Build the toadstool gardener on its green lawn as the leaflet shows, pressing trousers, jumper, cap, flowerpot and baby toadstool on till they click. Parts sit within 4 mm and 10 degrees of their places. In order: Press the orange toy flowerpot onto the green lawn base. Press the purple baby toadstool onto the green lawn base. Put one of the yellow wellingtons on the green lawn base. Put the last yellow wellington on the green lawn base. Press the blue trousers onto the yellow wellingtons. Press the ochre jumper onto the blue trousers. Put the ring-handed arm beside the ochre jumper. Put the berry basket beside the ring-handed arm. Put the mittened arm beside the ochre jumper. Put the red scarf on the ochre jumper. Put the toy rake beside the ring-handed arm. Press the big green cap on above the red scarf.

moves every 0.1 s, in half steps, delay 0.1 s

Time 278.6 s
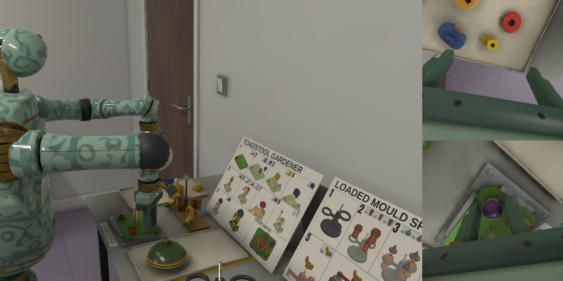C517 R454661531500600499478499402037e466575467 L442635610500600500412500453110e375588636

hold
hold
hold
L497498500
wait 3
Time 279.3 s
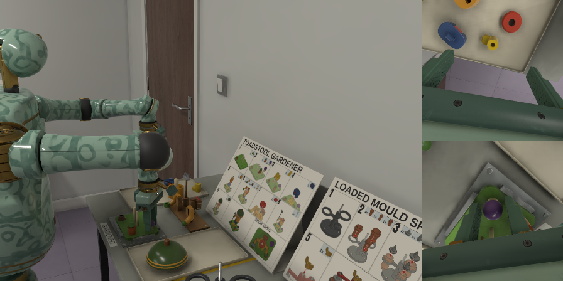C517 R454661531500600499478499402037e466575467 L442635610500600500412500453110e375588636

R499472498 L498518501500500500472
R499446496 L498540501500500500460
R505430474 L497562500500500500460
R514428445 L499570498500500500473
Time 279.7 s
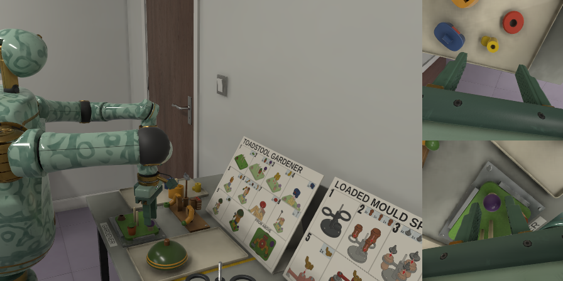C517 R454654531501600499478499402037e467572466 L442640611500600500412500453065e374591636

R520430423 L500562497
R522436416 L500542497
R521440415 L499522498
R521444415
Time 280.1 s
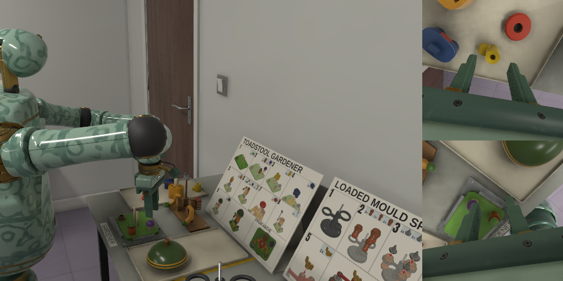C517 R458639515501600500478500402037e467561450 L442652610500600500412500453047e373597634

R519454419 L498500501
R518460427
R517464432
R516468434
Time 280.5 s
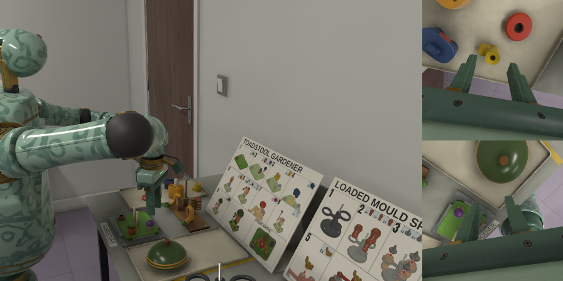C517 R463630499501600500478500402037e462555431 L442653611500600500412500453047e373598634

R517470432
R517470432501500502500
R515472439
R511478452
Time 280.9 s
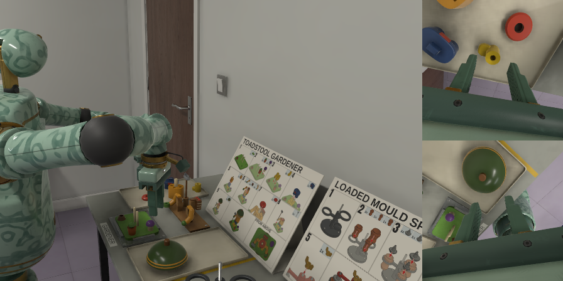C517 R466623486500600501478501402037e456554417 L442653611500600500412500453047e373598634

R507486472
hold
hold
hold
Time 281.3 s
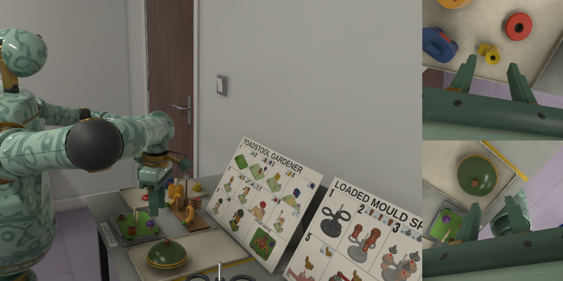C517 R467621481500600501478501402037e452554410 L442653611500600500412500453047e373598634

L499518498500508500500
L499536498500516500500
L499542498500514500500
L500536500
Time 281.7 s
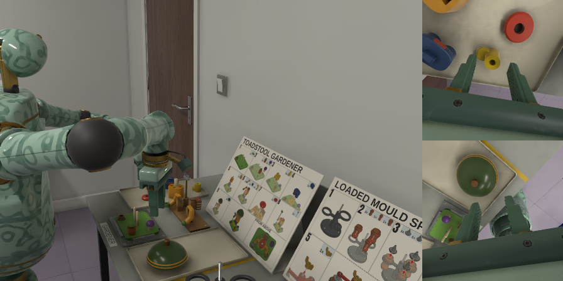C517 R467621481500600500478500402037e452554411 L442658611500600500409500459047e373600634

L500524500500502500500
L499512498
hold
hold
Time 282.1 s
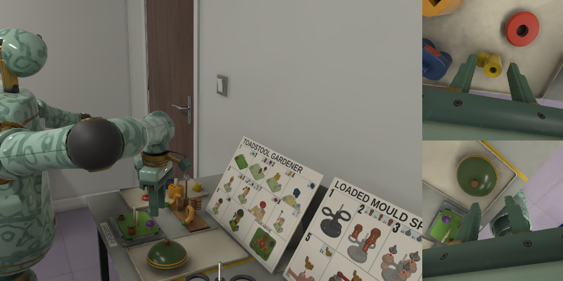C517 R467621481500600500478500402037e452554411 L442662610499600500408499461047e373603632

L498500501
L498500501500500500460
L498500501500500500460
L500498500500500500471
hold
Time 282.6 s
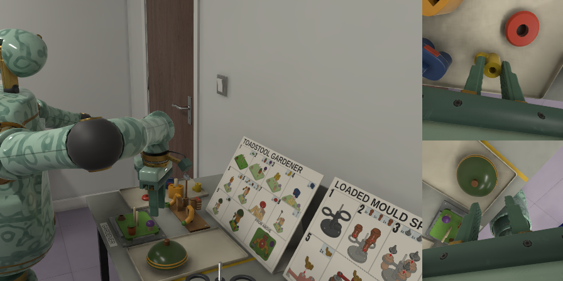C517 R467621481500600500478500402037e452554411 L442662611499600500408499461024e373603632

hold
hold
L499474496502506499500
L498452487502514499500
L498452464500542500500
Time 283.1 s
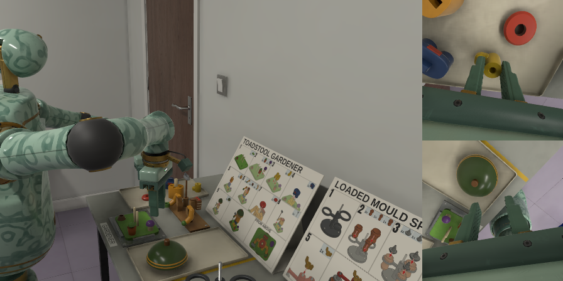C517 R467621481500600500478500402037e452554411 L442657610500600501406500465024e373601633

L499466441498570501500
L500474430500582500500
L501476427500586500500
L501478427500586500500
